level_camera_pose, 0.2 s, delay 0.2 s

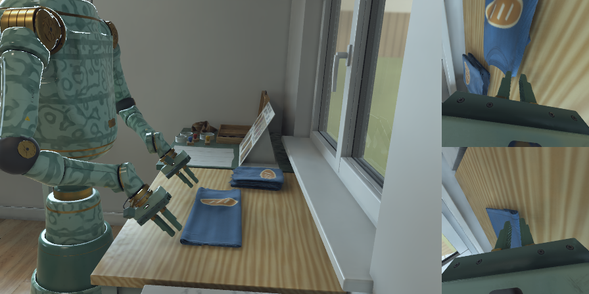R -115 511 974, 70 72 -4, -72 70 5, 18. L -90 510 1358, 69 72 -4, -72 69 3, 18. Base. Camera 551, 1 26 97, 100 -4 0
R471628493570572496428570505018 L478628589569572496428569503018 B500500500

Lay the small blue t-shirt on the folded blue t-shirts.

R468617494559581497419559505039 L475618590559581496419559504039
